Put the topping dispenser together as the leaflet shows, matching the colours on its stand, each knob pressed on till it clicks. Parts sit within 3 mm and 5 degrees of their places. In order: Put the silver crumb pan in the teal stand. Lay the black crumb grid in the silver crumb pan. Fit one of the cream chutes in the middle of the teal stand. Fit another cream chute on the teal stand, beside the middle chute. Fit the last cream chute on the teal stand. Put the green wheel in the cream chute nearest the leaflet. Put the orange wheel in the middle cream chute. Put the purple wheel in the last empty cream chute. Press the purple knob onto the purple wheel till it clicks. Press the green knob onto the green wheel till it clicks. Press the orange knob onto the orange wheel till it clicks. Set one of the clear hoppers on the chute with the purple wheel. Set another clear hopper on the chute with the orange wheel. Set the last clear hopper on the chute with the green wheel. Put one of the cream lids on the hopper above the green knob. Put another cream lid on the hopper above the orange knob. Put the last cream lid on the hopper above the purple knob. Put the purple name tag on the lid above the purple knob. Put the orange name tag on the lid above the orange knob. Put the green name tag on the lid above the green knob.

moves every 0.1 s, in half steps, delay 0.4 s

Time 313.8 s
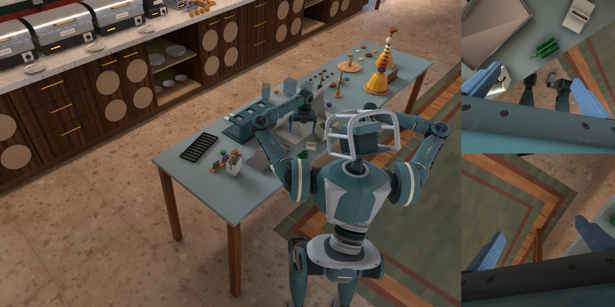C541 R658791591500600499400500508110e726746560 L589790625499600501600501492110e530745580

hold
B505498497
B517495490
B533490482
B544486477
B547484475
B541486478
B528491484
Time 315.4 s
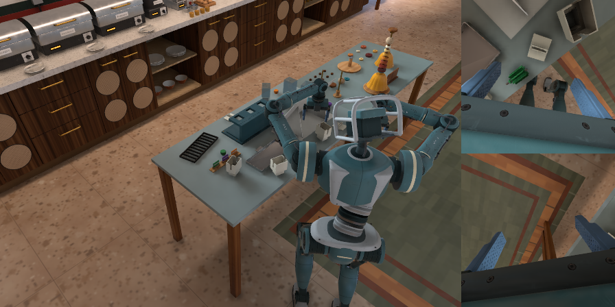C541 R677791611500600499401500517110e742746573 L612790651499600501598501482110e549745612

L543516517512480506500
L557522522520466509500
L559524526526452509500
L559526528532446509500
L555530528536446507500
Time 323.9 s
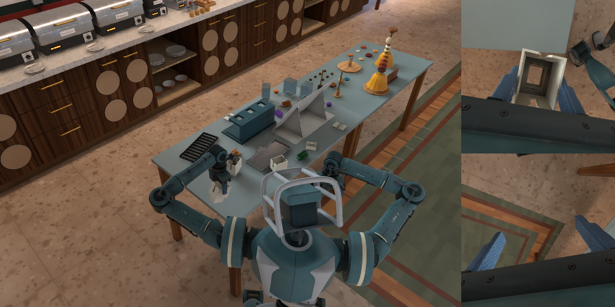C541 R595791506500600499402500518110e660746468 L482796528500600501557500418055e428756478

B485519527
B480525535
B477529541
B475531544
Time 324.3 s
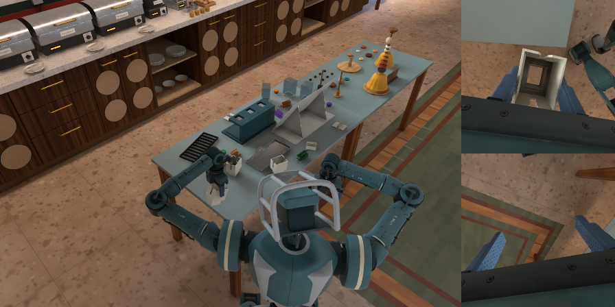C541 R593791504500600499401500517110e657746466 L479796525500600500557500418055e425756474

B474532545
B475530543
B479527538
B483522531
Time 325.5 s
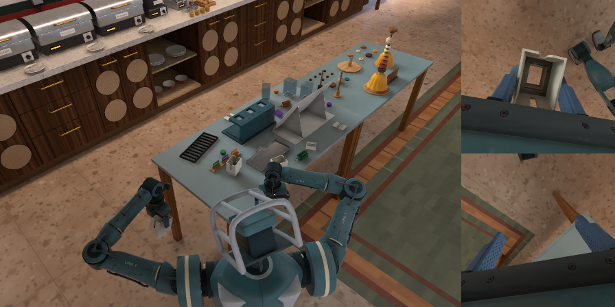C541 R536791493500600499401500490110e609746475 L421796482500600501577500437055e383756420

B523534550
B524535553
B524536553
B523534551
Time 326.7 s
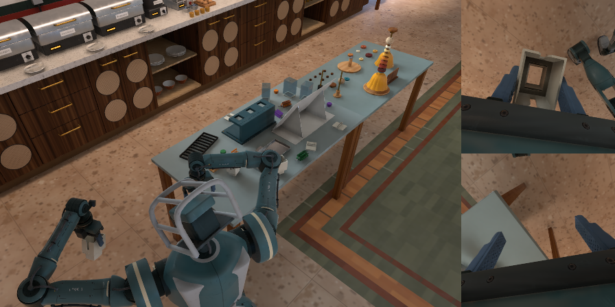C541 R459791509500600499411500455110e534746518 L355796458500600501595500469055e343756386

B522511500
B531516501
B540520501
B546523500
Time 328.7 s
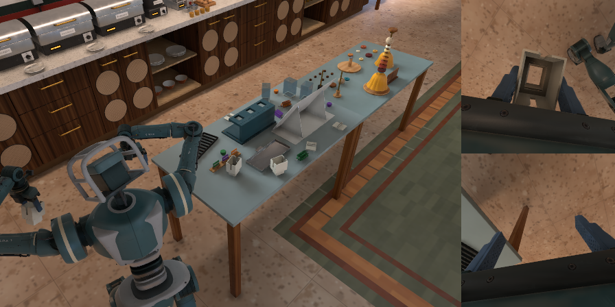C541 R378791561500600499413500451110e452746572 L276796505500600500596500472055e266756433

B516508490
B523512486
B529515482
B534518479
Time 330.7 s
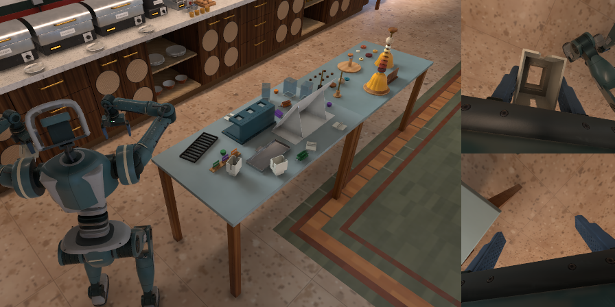C541 R344791626500600499401500484110e418746612 L230796610500600500580500441055e195756545

B550525469
B546523472
B541520475
B535518478
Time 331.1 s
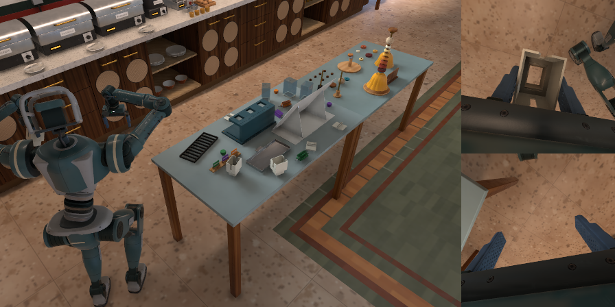C541 R339791649500600499400500495110e411746626 L224796645500600500573500432055e182756584

B529515482
B524512485
B518509489
B512506493
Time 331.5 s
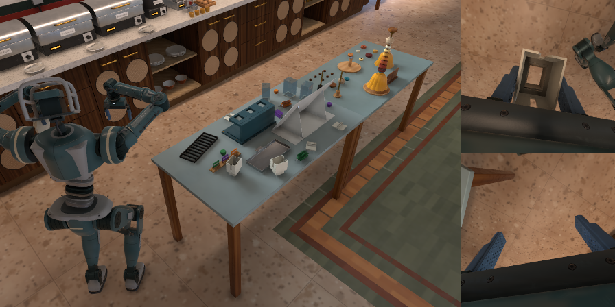C541 R337791666500600499400500504110e406746637 L222796672500600500567500426055e175756615

B505503497
B504502494
B511505484
B522509471
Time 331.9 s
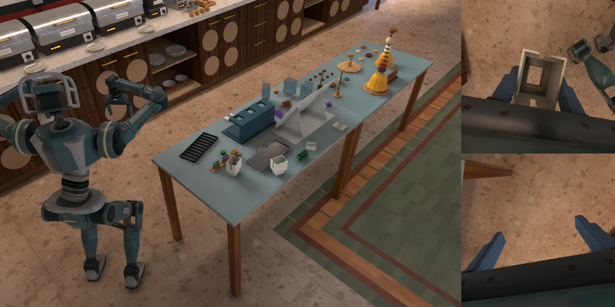C541 R337791676500600499400500509110e405746643 L222796687500600500564500423055e172756633

B532512458
B540514447
B546517438
B551518431
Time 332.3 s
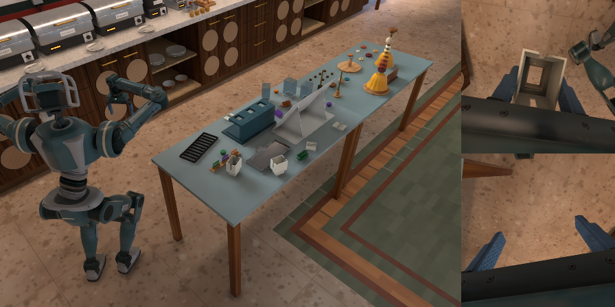C541 R338791677500600500401500511110e405746644 L223796692500600501562500421055e173756639

B554519426
B556519425
B556519425
B553518429
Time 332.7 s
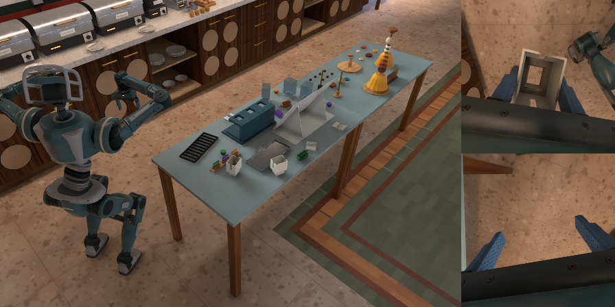C541 R348791687500600500404500526110e409746643 L237796719500600500549500413055e179756674

B548517434
B542515443
B534513453
B526510464
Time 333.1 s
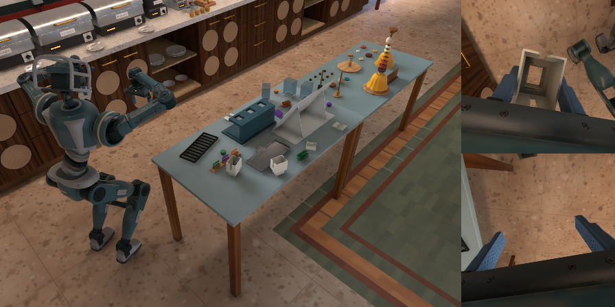C541 R366791698499600499412500547110e416746642 L265796754500600500528500404055e198756723

B517506477
B507503490
hold
hold
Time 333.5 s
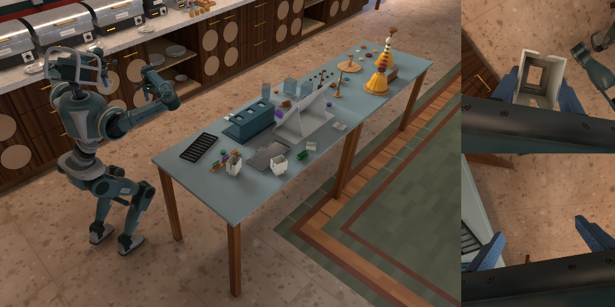C541 R381791704499600499422500562110e420746639 L292796777500600500511500401055e221756758

hold
hold
hold
hold
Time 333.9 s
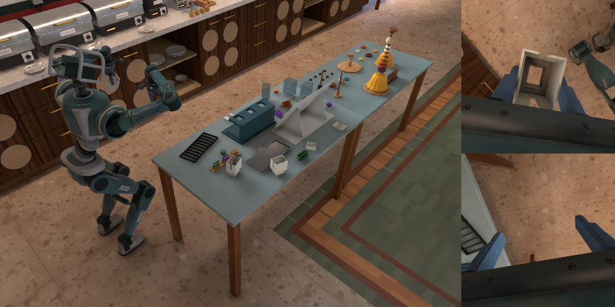C541 R385791704499600500425500566110e421746638 L299796781500600500506500400055e227756766

B501500498
B507502493
B515505485
B524508475
B532510466
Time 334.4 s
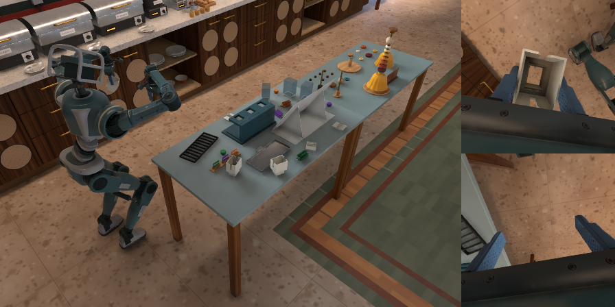C541 R385791704499600500424500566110e421746638 L298796781500600500506500400055e227756765

B540512459
B547513452
B553514446
B558516440
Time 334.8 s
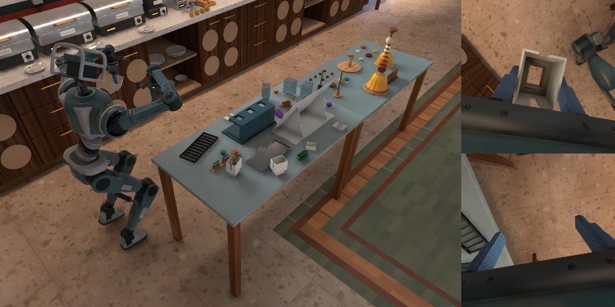C541 R389791706499600500427500569110e423746638 L306796786501600500502500400055e234756774

B561517436
B564517434
B567517431
B567518431
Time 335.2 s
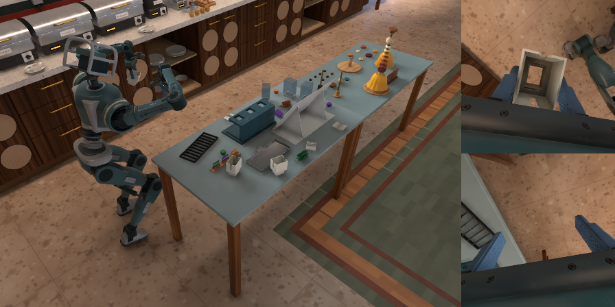C541 R406791710499600500438500578110e429746639 L335796802501600500488500401055e262756800

B566518431
B565517432
B563516435
B559516439
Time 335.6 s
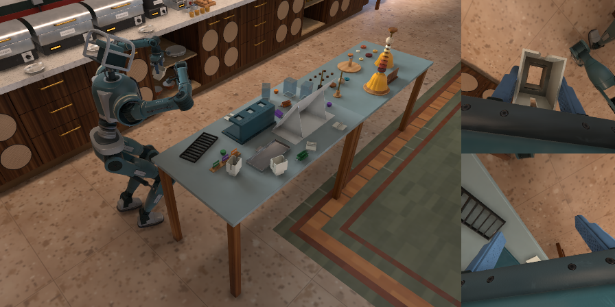C541 R430791713499600500455500589110e438746638 L378796816500600500468500405055e306756829

B554515444
B549514449
B542512456
B535510464
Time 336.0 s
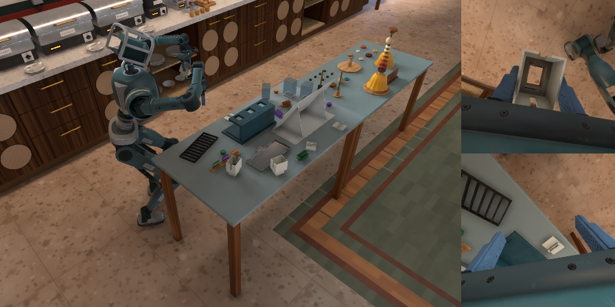C541 R454791710499600500474500597110e447746635 L425796822500600500450500414055e357756849

B527508472
B518506480
B510503489
hold
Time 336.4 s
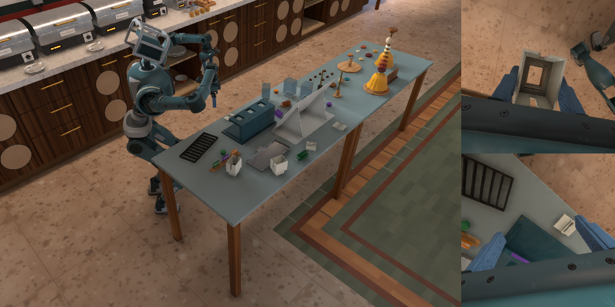C541 R472791705499600500489500599110e453746632 L461796820500600500437500423055e398756858

hold
hold
hold
hold
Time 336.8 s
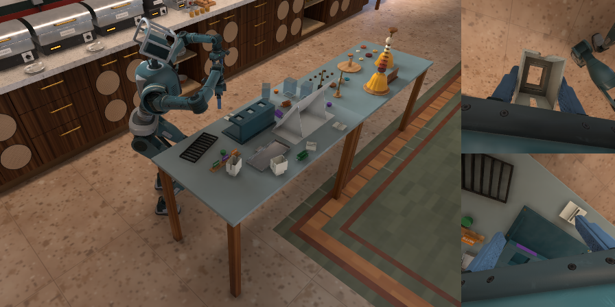C541 R479791702499600500496500600110e455746630 L475796817500600500432500427055e415756859

R517500481500514500460
R535500463498528498500
R548502450498546498500
R554502446498560496500
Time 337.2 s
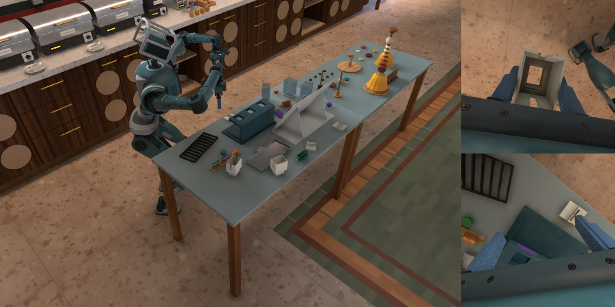C541 R478791702499600500496500600110e455746630 L475796817500600500432500427055e414756859

R552502446498566496500
R548502450498570494500
R547502455498572494500e492494492
R543502459498572494500e492492494
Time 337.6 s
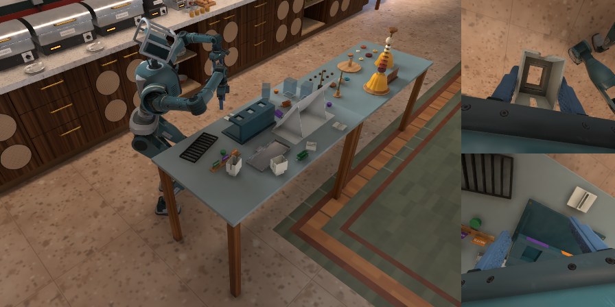C541 R485791695500600499516501599087e454746627 L475796817500600500432500427055e414756859

R541502461500572492500e494496494
R539504461500572492500e494496494
R537504461500572492500e498498498
R537504463500572492500
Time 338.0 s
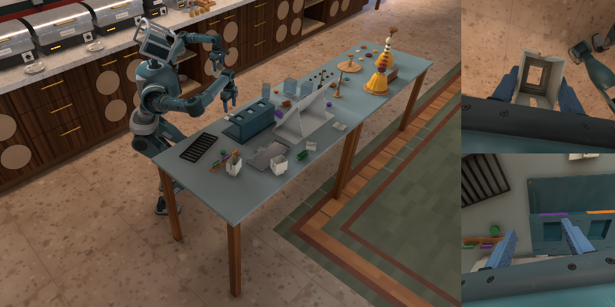C541 R496791685503600497563501578070e452747625 L475796817500600500432500427055e415756859

R535504465502572492500
R535504465502572490500
R535506465502574490500
R535506465502574490500
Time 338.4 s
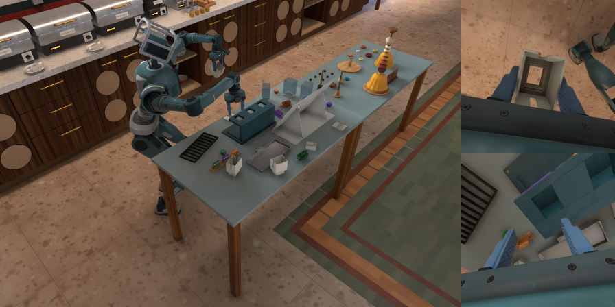C541 R505792676506600494594497533070e451746624 L475796817500600500432500427055e415756859

R535506465504572490500
R533506465504572488500e500496502
R533508465504572488500
R535508465504572488500
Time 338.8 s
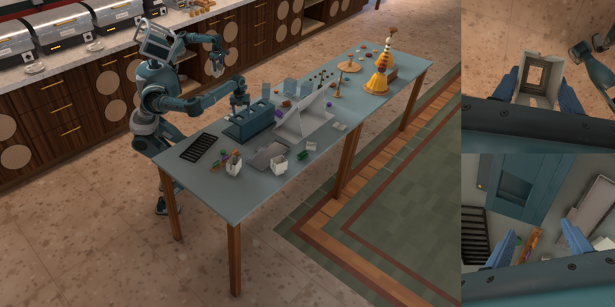C541 R513793668508599492597490479070e451747624 L475796817500600500432500427055e415756859

R537512465506572488500
R535514465506572486500
R535520465506572486500
R533526467506572486500
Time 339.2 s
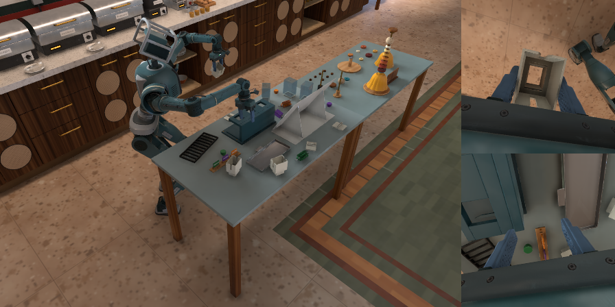C541 R520794661511599489571485431070e452746625 L475796817500600500432500427055e415756859

R525538473506570486500
R515550482508570486500
R510560490507570484500e502518496
R506568494507568484500e502520496
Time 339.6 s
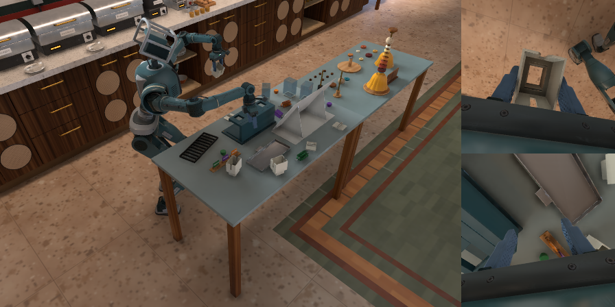C541 R528798653514598487523484404070e453749626 L475796817500600500432500427055e415756859

R506574494508562486500e504526498
R508576490508556486500
R510566490506540490500
R508550492504522494500
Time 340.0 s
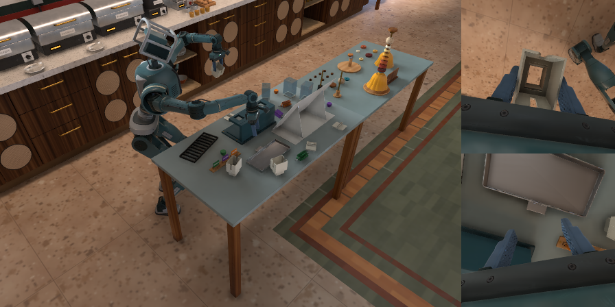C541 R533808649516597484470490405070e455753626 L475796817500600500432500427055e415756859

R504528496502510498500
hold
hold
hold
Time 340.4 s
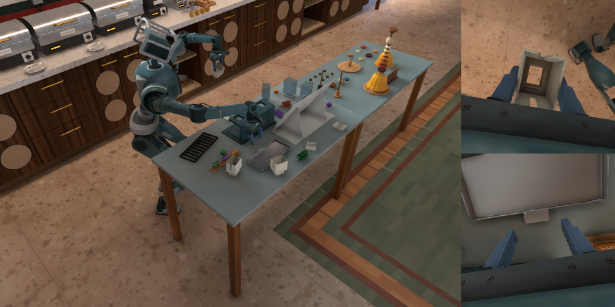C541 R534824647518597482434499425070e456759626 L475796817500600500432500427055e415756859

hold
R504522500
R508542500498498498500
R508548498
R508540494
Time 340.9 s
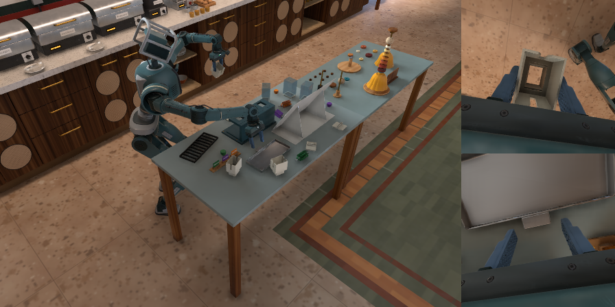C541 R535827646518597482431500428070e456760626 L475796817500600500432500427055e415756859

R508524492
R508508494
hold
hold
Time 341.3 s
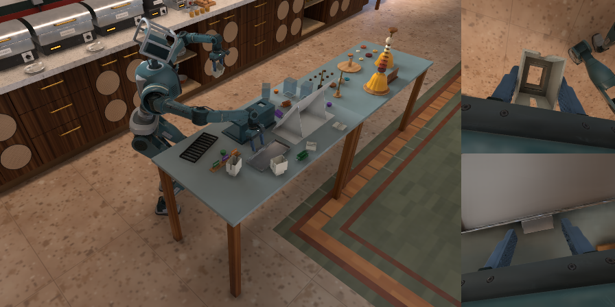C541 R536834646519596482432500427070e457764628 L475796817500600500432500427055e415756859

hold
R500500498500500500469
hold
hold
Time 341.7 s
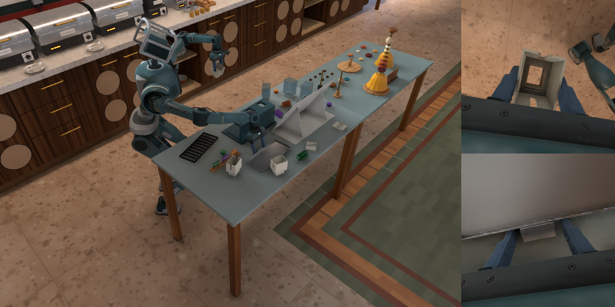C541 R537837645519596482432500427070e458766629 L475796817500600500432500427055e415756859

hold
hold
hold
R500492500
R500476500
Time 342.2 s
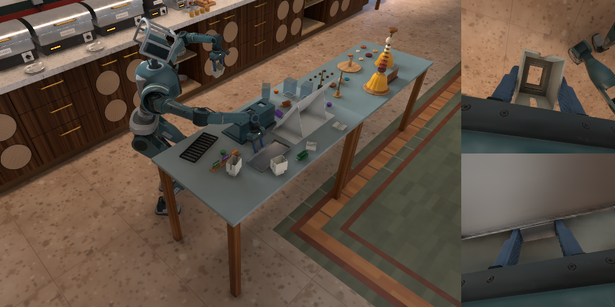C541 R537837645519596482432500427050e458766629 L475796817500600500432500427055e415756859

R502462500
R502460502
R500468502
hold
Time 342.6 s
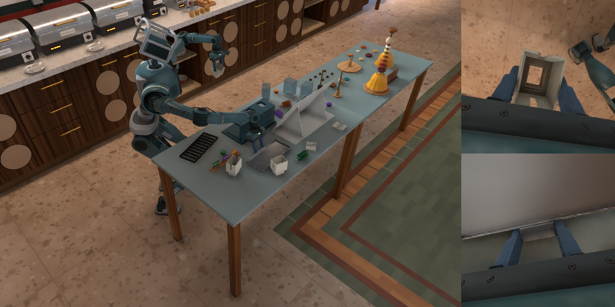C541 R537836645519597482432500427049e458765629 L475796817500600500432500427055e415756859

hold
hold
hold
R500468500
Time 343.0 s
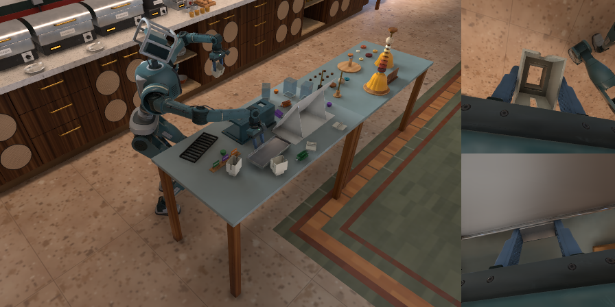C541 R537829645519597482432500427049e457762628 L475796817500600500432500427055e415756859

R498432504
R494400512
R487388522500502498500
R477388543e490444502
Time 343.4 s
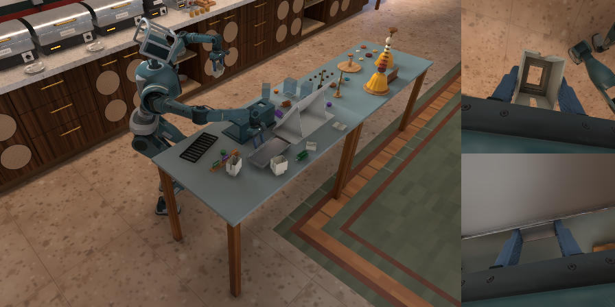C541 R537829645519597482432500427049e457762628 L475796817500600500432500427055e415756859

R468398561e492446508
R457424581e496458512
R449450598e501466518
R443474610
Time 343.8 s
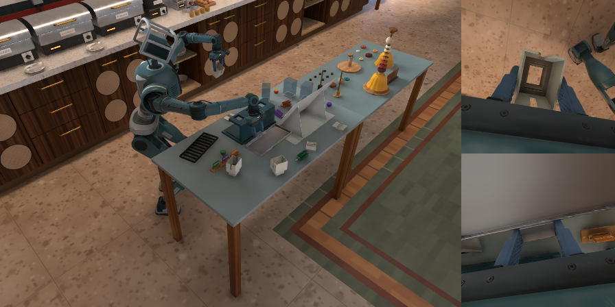C541 R535807649520596482431501428049e456754627 L475796817500600500432500427055e415756859

R442490614498502500500
R442498614
R442500612500500498500
R442500614
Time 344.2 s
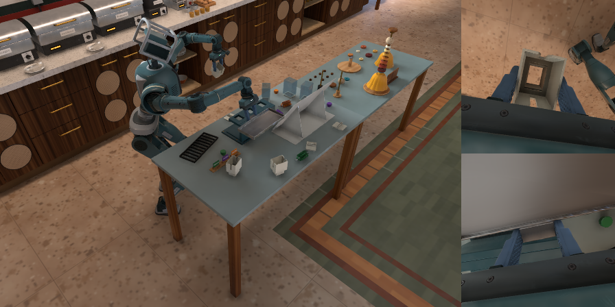C541 R525793667519596482431500428049e455745630 L475796817500600500432500427055e415756859

R440498614e520480561
R440498612500502500500e520478569
R442500612e518482577
R442502612
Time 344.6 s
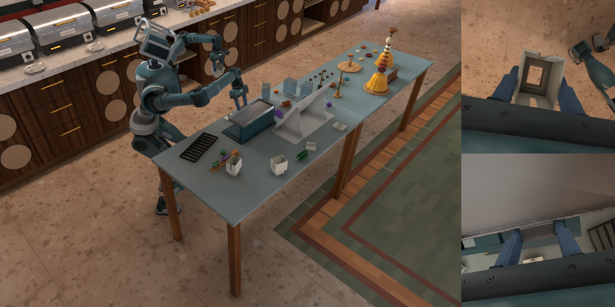C541 R512793691520596481430500428049e458741638 L475796817500600500432500427055e415756859

R442506612
R443520610
R447542602500500498500
R460572573
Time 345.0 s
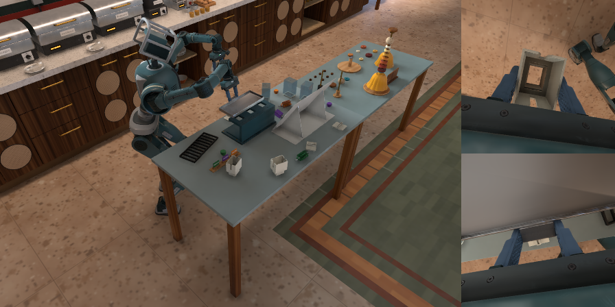C541 R499793716519596481429500429049e463737653 L475796817500600500432500427055e415756859

R479598541
R508608502500500500500
R533602471
R556574444
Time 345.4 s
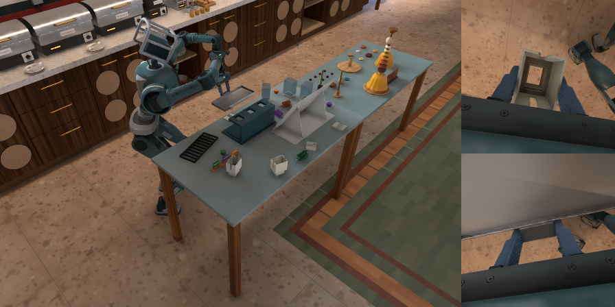C541 R486800738519596480429500429049e465738672 L475796817500600500432500427055e415756859

R570544432
R572524430
R564518436
R552514446
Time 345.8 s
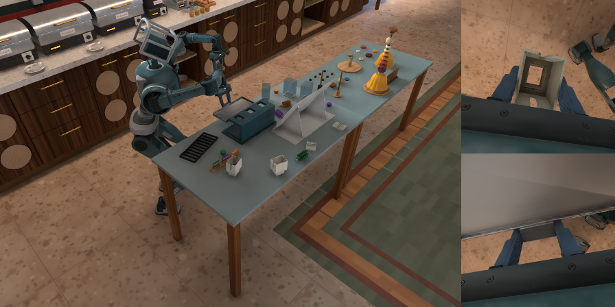C541 R490822737519596481429500429049e469748676 L475796817500600500432500427055e415756859

R541510459498502498500
R521506477
R508500492
hold
